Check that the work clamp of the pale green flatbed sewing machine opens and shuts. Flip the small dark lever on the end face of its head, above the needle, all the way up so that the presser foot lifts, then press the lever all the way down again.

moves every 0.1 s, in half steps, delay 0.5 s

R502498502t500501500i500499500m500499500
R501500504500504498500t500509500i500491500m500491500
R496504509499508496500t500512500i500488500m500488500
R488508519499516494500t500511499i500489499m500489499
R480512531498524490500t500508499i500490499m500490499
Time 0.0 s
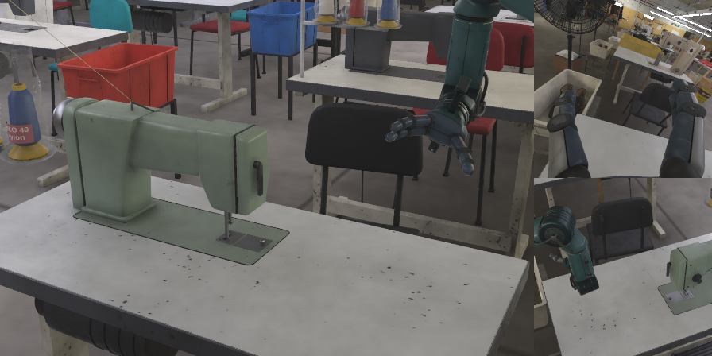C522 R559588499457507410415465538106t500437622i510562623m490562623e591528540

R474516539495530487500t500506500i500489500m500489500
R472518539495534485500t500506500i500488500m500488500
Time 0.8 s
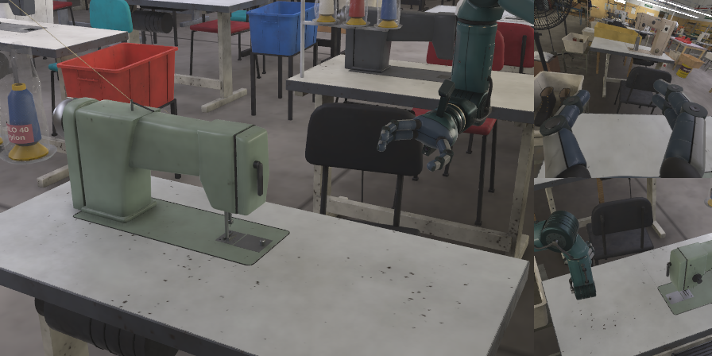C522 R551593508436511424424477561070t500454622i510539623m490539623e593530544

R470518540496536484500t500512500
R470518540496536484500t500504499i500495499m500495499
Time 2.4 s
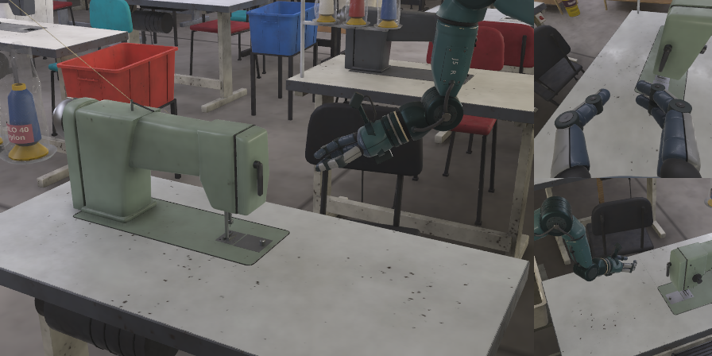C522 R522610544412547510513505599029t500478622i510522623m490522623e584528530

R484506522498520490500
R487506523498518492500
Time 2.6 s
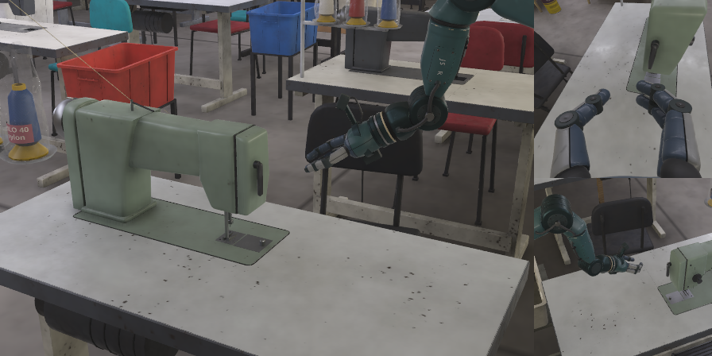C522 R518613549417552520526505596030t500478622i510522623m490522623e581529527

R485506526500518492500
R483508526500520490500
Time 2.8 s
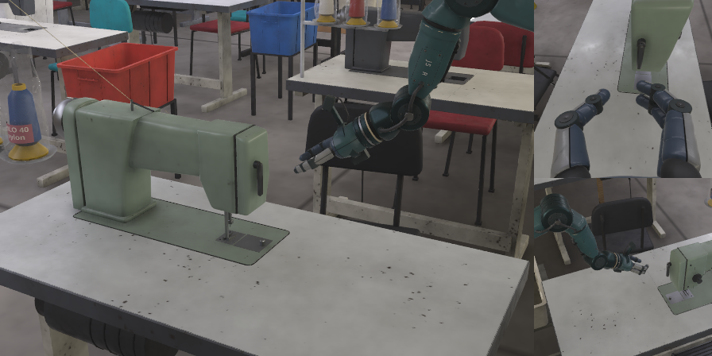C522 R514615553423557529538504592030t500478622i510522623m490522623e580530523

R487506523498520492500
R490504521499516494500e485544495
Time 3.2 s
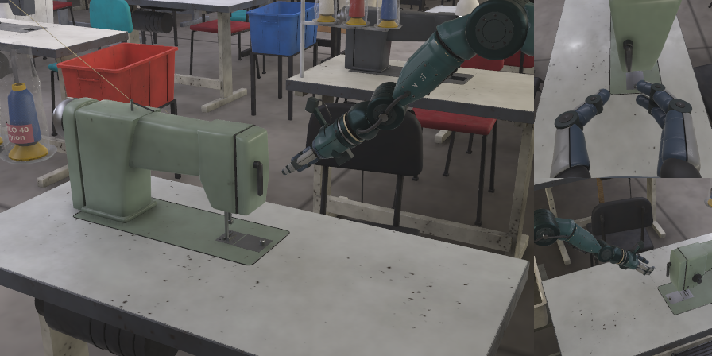C522 R510617558432563538551503586030t500478622i510522623m490522623e586544513

hold
hold
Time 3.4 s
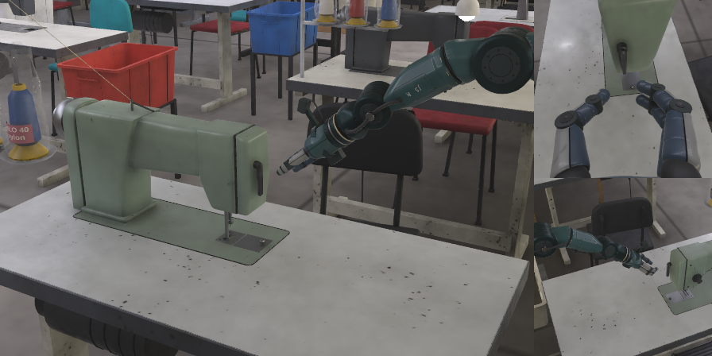C522 R508619560438566542558502582030t500478622i510522623m490522623e589556510

hold
hold
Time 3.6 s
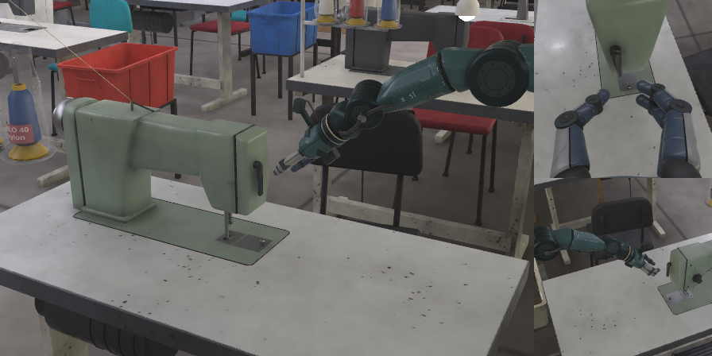C522 R506619562442567545562501578030t500478622i510522623m490522623e587561510

R502500502
R505498503
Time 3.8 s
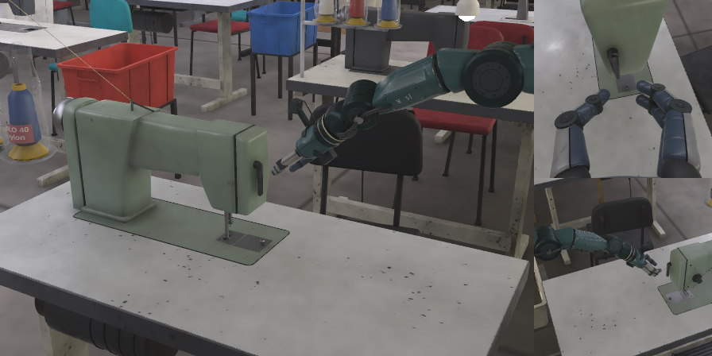C522 R506619563443568547563500577030t500478622i510522623m490522623e586562510

hold
hold
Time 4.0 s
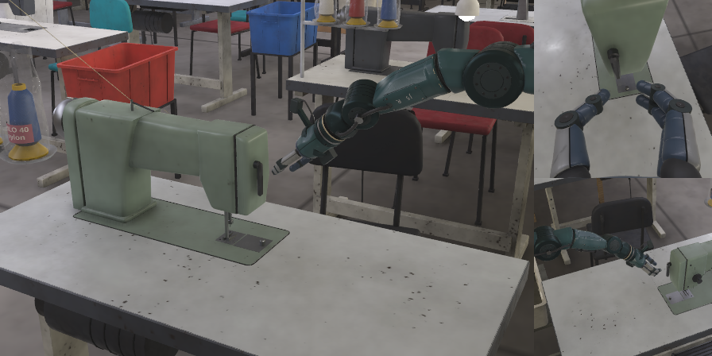C522 R506619562443568547563500577030t500478622i510522623m490522623e586562510

hold
R495506503
R489516507
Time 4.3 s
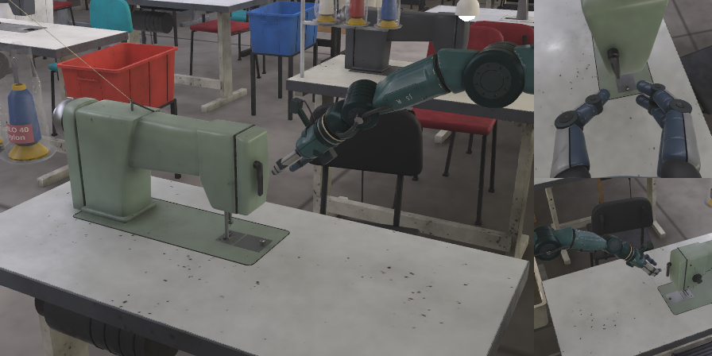C522 R506619562443568547563500577030t500478622i510522623m490522623e586562510

R482526510e478514511
R476532514e471516517
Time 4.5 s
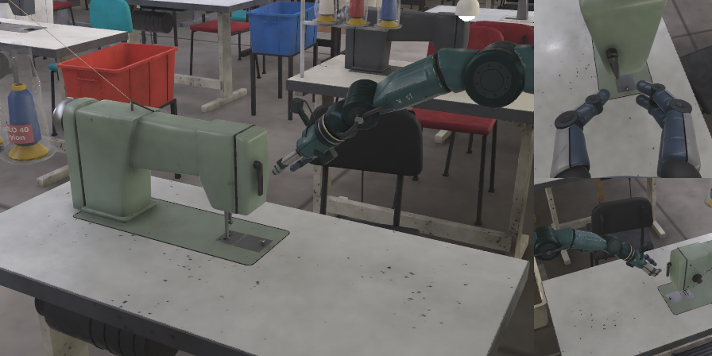C522 R506619563443568547563500577030t500478622i510522623m490522623e586561510

R476536514e469522519
R476532514e473526518
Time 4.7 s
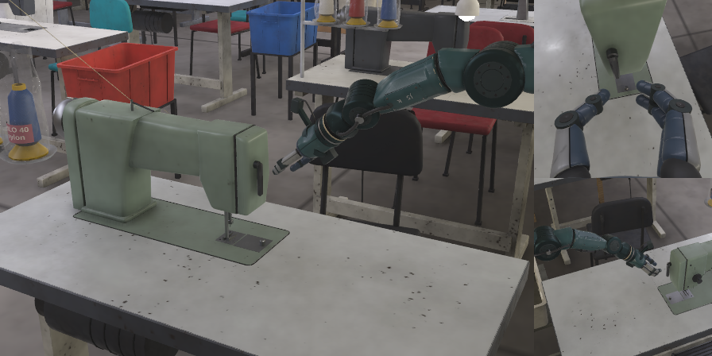C522 R506619563443568547563500577030t500478622i510522623m490522623e586561510

R480528513e477524517
R484526512
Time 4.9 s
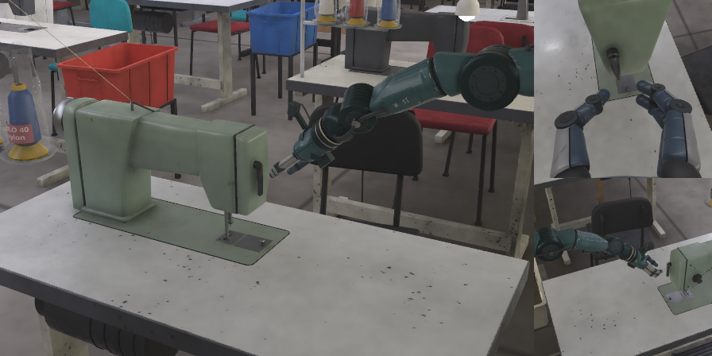C522 R504622563443568547563500577030t500478622i510522623m490522623e585563511

R490516510504500499500
R498510511507500496500
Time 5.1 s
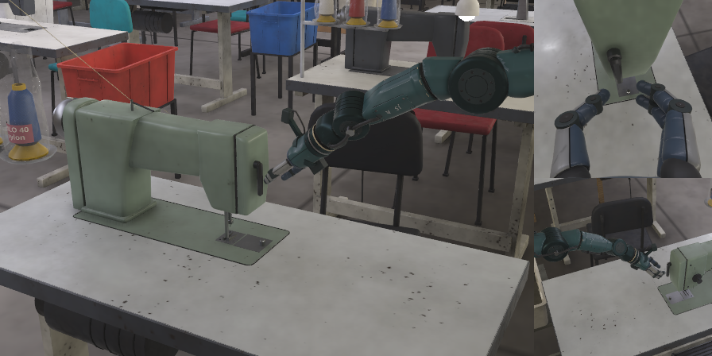C522 R501626565443568547563500577030t500478622i510522623m490522623e581565513

R505502513515498493500
R512498518520500489500e497518497
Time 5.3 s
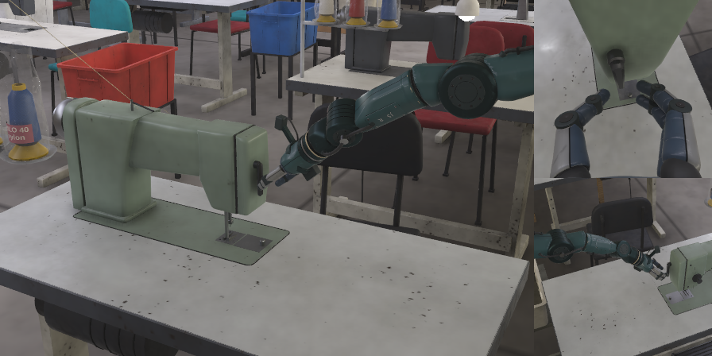C522 R499629566443568547563500577030t500478622i510522623m490522623e578567515

R515492519526500486500e500514492
R516488523529500483500e495514495
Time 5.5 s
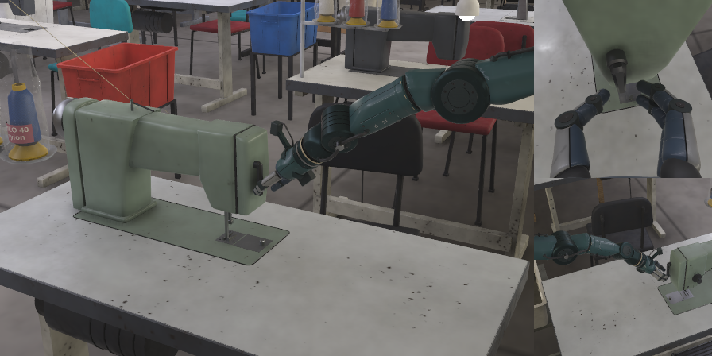C522 R496632567443568547564499577030t500478622i510522623m490522623e576570517

R516482523531500483500e496510493
R516480523533500482500t500502499e492504494
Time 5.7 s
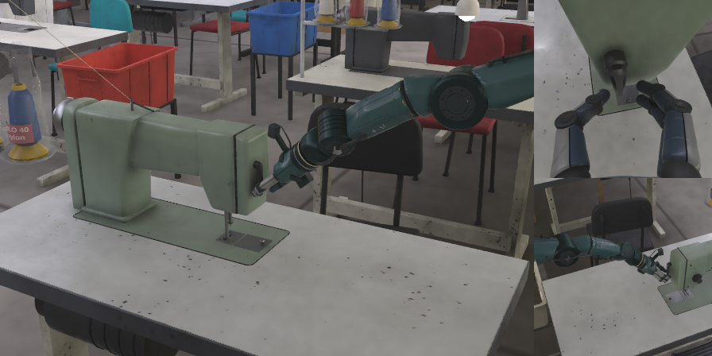C522 R496633568444567549563497577030t500478622i510522623m490522623e576572517

R514478517533500482500t500503499e492500492
R511476514531502483500e487498495
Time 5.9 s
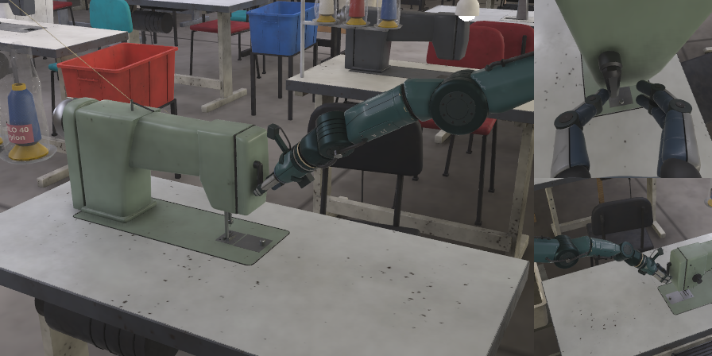C522 R497633570447566553563489577030t500477623i510522623m490522623e576574517

R509476510527500486500t500503499e490496494
R508478508524500488500t500503499
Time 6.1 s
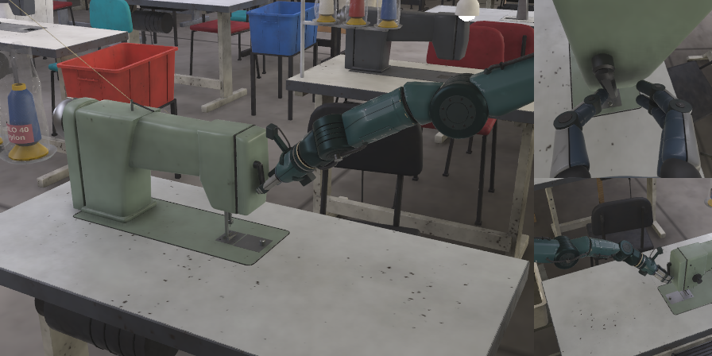C522 R499632573452562562561473574032t500476623i510522623m490522623e576576516

R507482505516500490500t500503499
R504488501511500493500
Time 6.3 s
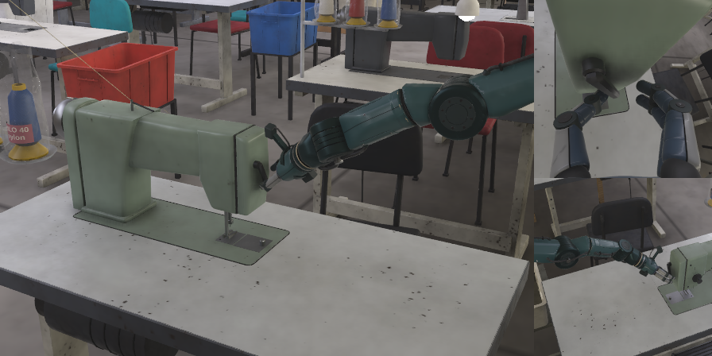C522 R500630576455557569559460571031t500476623i510522623m490522623e575576515

R504492501
R504496501500500502500t500504499e494492501
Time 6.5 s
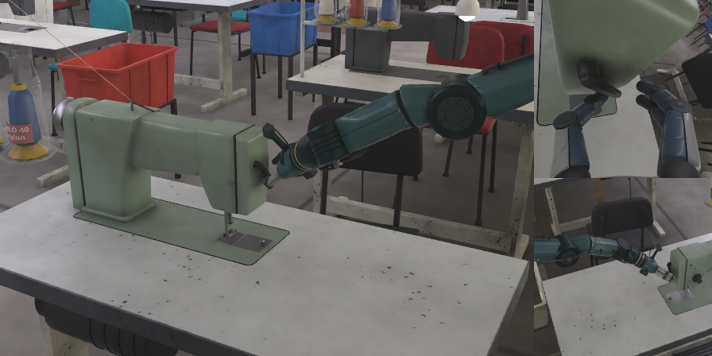C522 R501627577459551575556449565031t500476622i510522623m490522623e574576515

R502504498490500509500t500505499e493484506
R501512496478500513500
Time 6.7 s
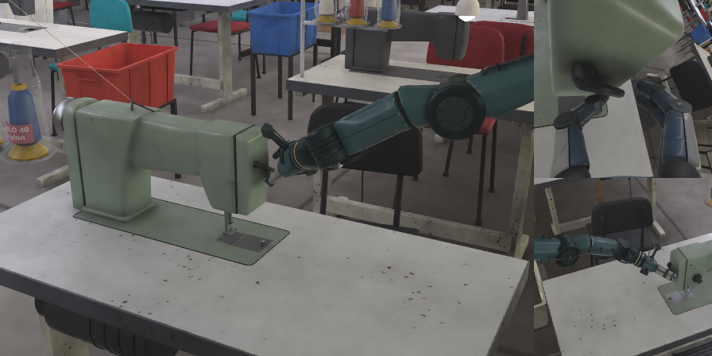C522 R501625578461547579554441561030t500477622i510522623m490522623e573576514

R503512497481500508500
R502504498493500504500t500501500
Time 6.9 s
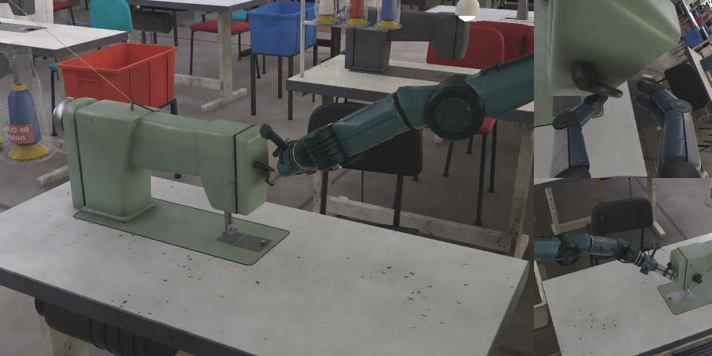C522 R501625578462545581552438559032t500476622i510522623m490522623e573576514

R502500500t500498501
hold
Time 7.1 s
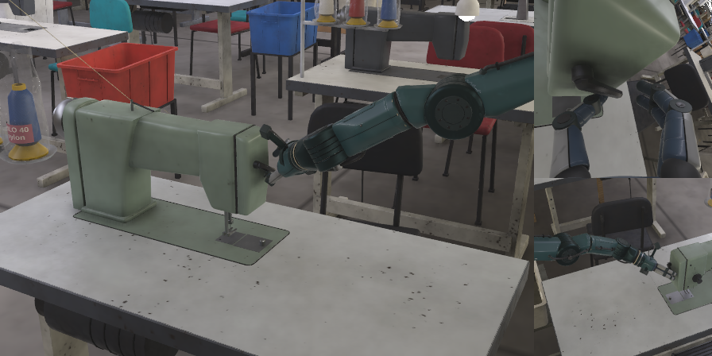C522 R501625578461545580553439560031t500476622i510522623m490522623e573575514

hold
hold
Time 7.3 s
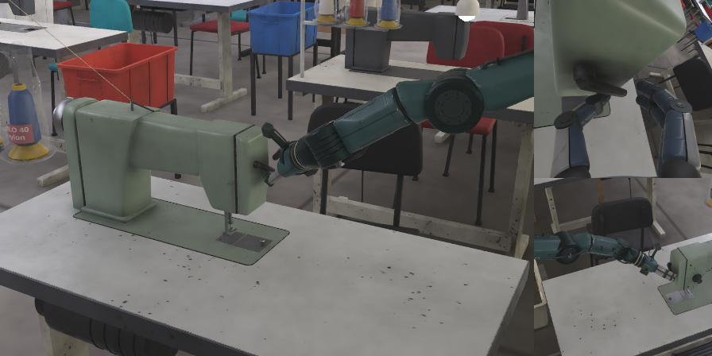C522 R501626577459550576556447564028t500479621i510522623m490522623e573573515

hold
R506498501
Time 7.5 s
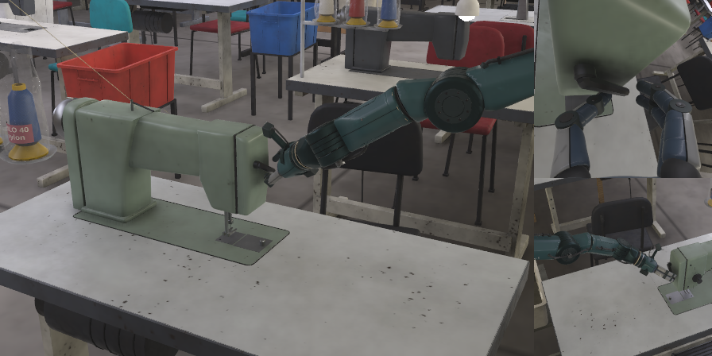C522 R501627577459551576556448565027t500480621i510522623m490522623e573573515

hold
R504498499
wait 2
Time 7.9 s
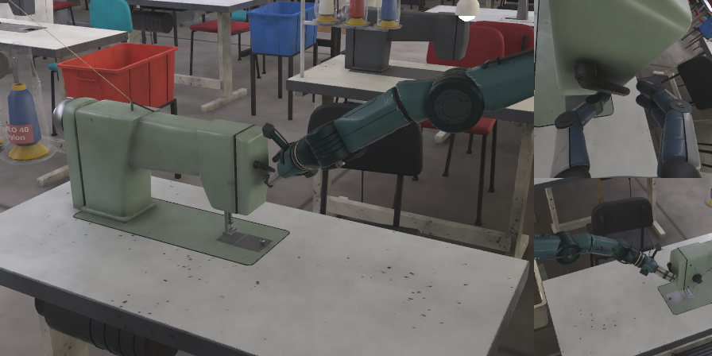C522 R501627577459551576556448565029t500478622i510522623m490522623e573573515

R502500500496500501500
R502502498493500504500
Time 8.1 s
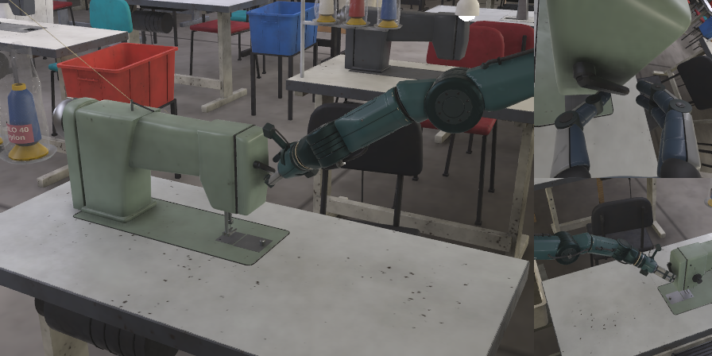C522 R501627577459551576556448565029t500478622i510522623m490522623e573573515

R501506496489500507500
R499510494484500510500
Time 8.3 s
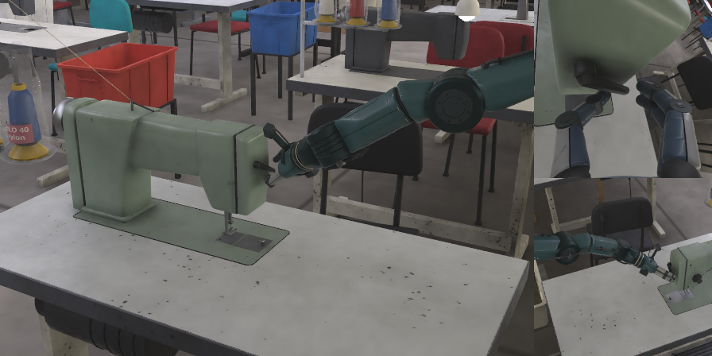C522 R501627577459551576556448565029t500478622i510522623m490522623e573573515

R498512490478500513500
R497514488476500514500
R494512483473500514500
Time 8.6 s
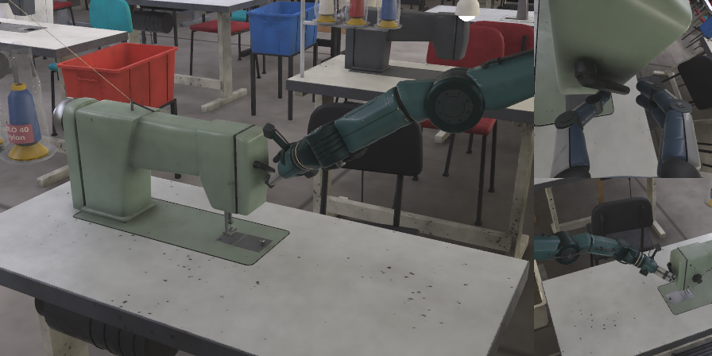C522 R501627577459552575556449565029t500478622i510522623m490522623e573573515

R492510481471500517500
R491510479471500517500
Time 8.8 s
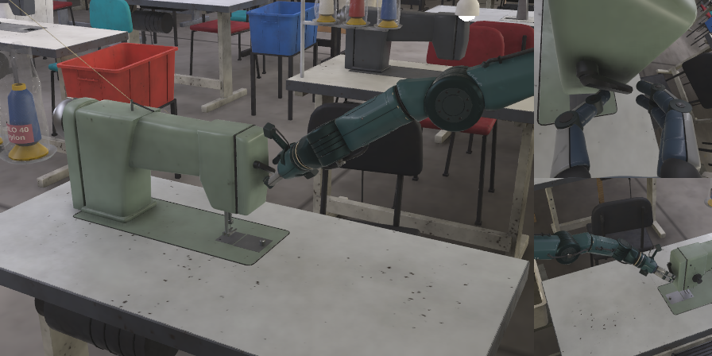C522 R501628576458553574557452567029t500478622i510522623m490522623e573572515

R491506479471500517500
R492502481471500517500
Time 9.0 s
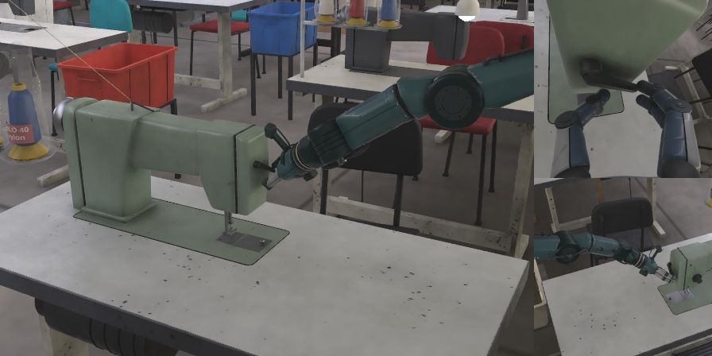C522 R500629575455557569559461570029t500478622i510522623m490522623e573571516

R492498481473500514500
R492498483478498513500
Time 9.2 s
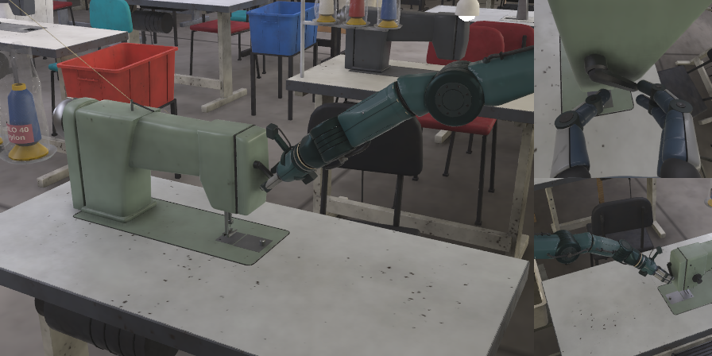C522 R499631573452561563561471574030t500478622i510522623m490522623e573570517

R495496485482498510500
R498496490485500507500
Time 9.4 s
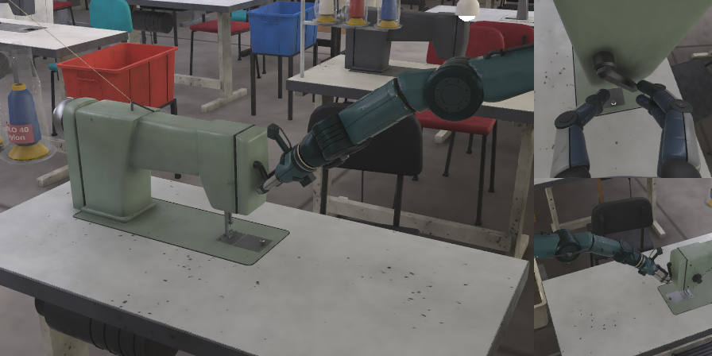C522 R498632571449563558562480576030t500478622i510522623m490522623e573568517

R499496496491500506500
R502498498
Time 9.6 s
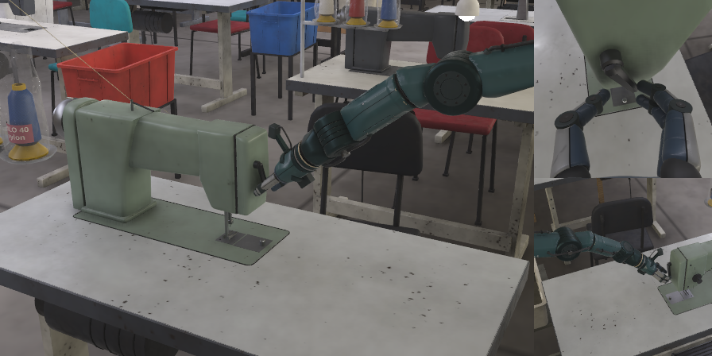C522 R496633569444567550563495577030t500478622i510522623m490522623e573566519

R502498498498500500500
hold
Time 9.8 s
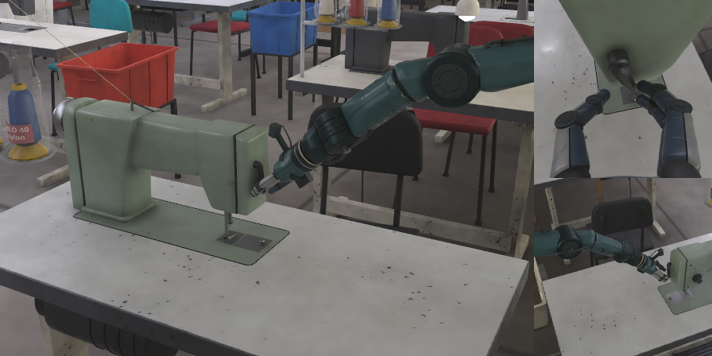C522 R495633567441568544563505577030t500478622i510522623m490522623e573564520

R502498502i500498499
R504498501t500496500i500501499m500504500
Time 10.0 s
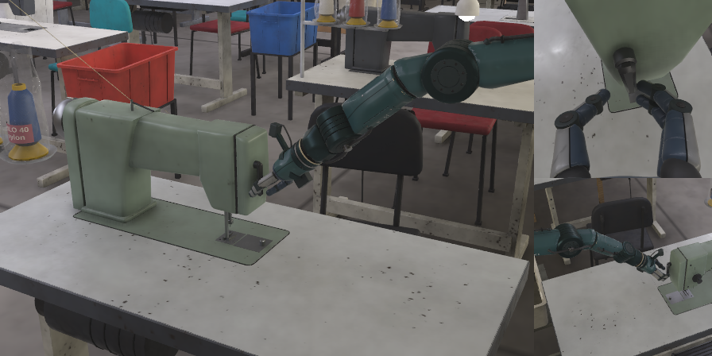C522 R494633565439568540563511577030t500478622i510522623m490522623e572562521

R509496502505500497500i500502499
R515492503509500496500t500496500i500503500
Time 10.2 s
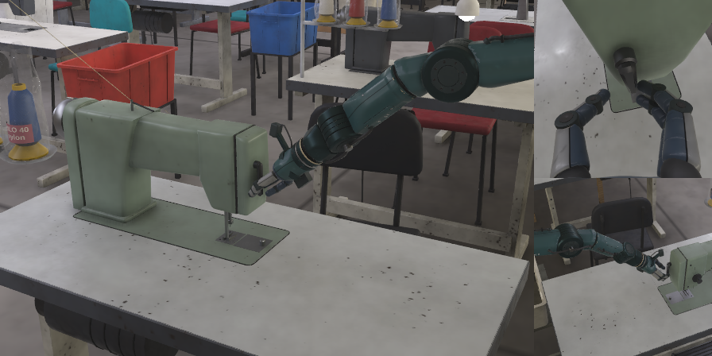C522 R494633565438568539563513577030t500478622i510523623m490522623e573562521

R526480498509500496500t500490500i500511500m500510500
R540464487507500496500t500482500i500518501m500518500
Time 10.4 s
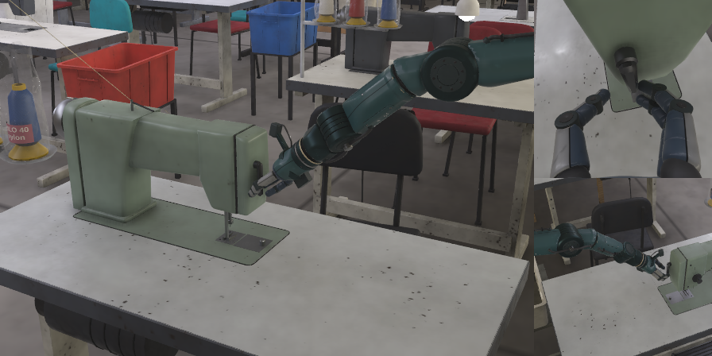C522 R494633565438569539563513577030t500478622i510523624m490522623e572562521

R555446473t500476500i500524500m500524500
R566434467t500473500i500526500m500526500
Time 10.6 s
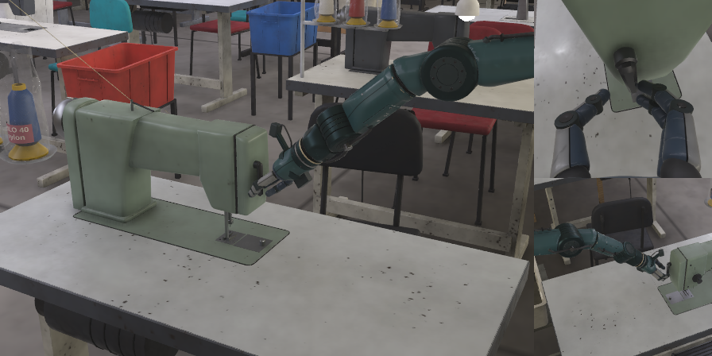C522 R494633565438569539563513577031t500477622i510523623m490522623e572562521

R570430464t500478499i500522499m500522499
R566434467
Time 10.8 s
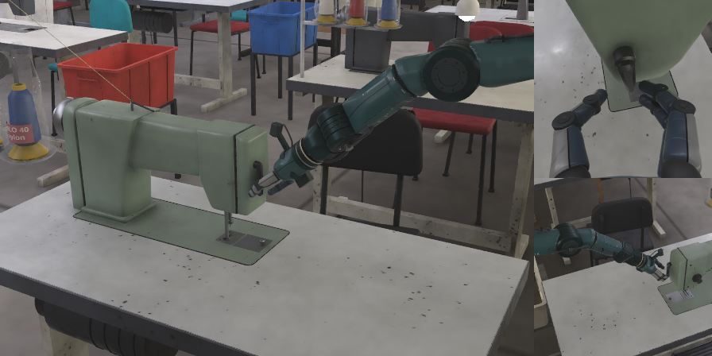C522 R495632565439568541563510577036t500474622i510525623m490525623e573562520

R553448474
R537462481
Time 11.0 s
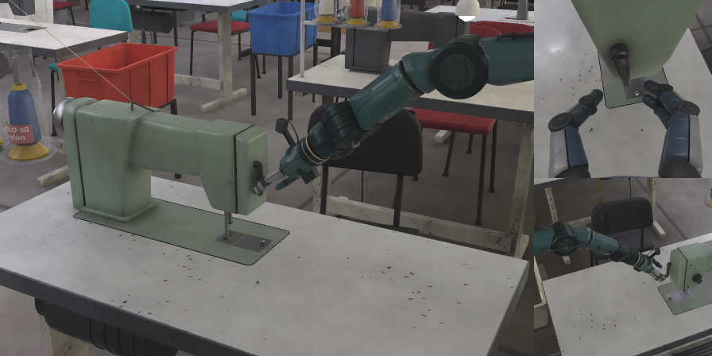C522 R499629564440568543563507577052t500466623i510533623m490533624e576559517

R521480491
hold
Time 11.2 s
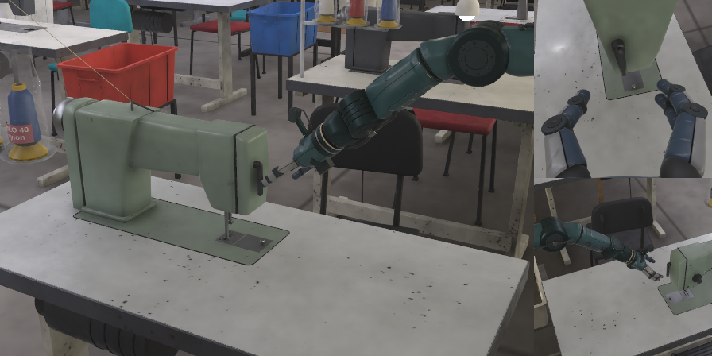C522 R506622560440568543563506578085t500450623i510549624m490549624e583552512

hold
hold
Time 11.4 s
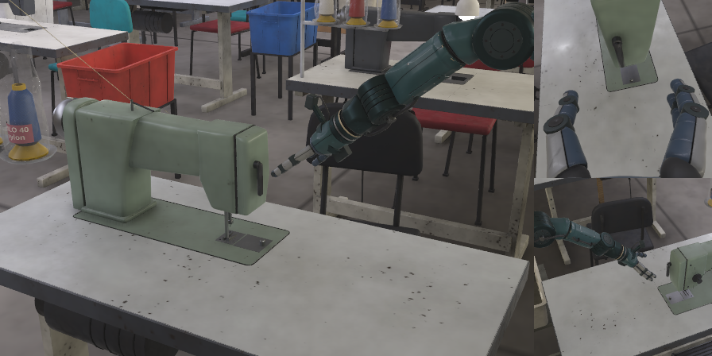C522 R511616557440568543563506578106t500439623i510560623m490559624e589545509

hold
R502498500
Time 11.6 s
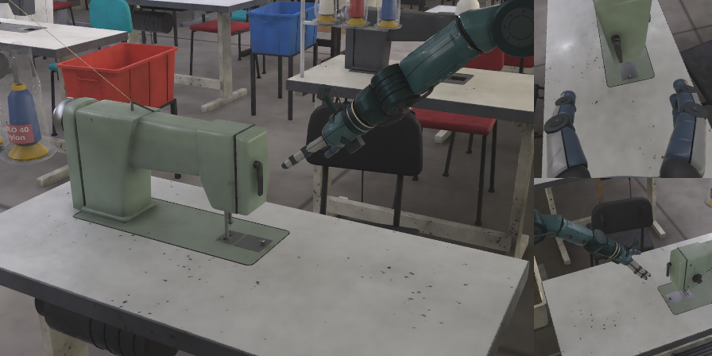C522 R517610554440568543563506577106t500436622i510563623m490563623e594541507

hold
R500498498
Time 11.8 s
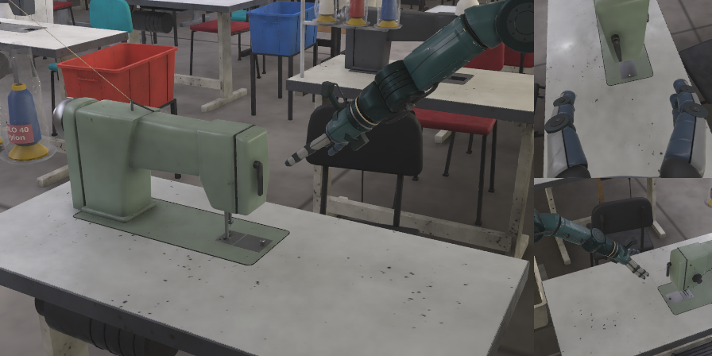C522 R518610554440568543563506577106t500436622i510563623m490563623e594540506

hold
hold
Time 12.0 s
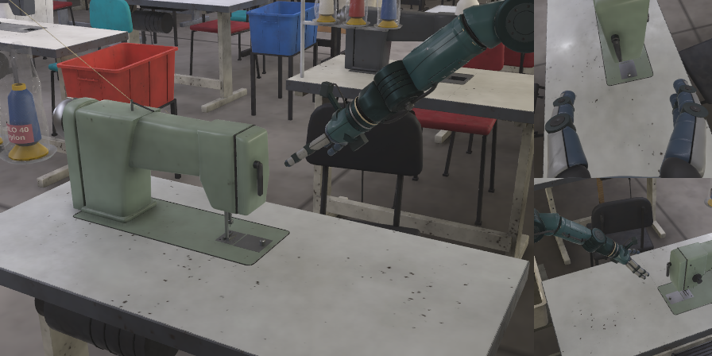C522 R518610554441568543563506577106t500436622i510563623m490563623e594540506

hold
hold
hold
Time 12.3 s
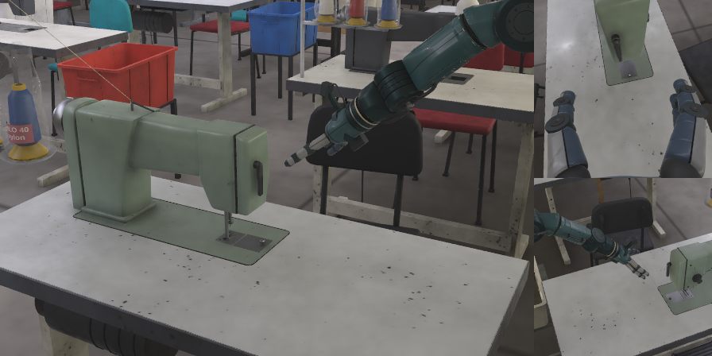C522 R518610554441568543563506577106t500436622i510563623m490563623e594540506

hold
hold
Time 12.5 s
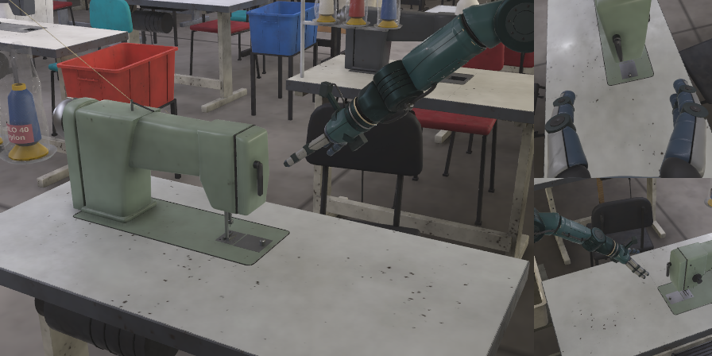C522 R518610553441568543563506577106t500436622i510563623m490563623e594540506

hold
hold
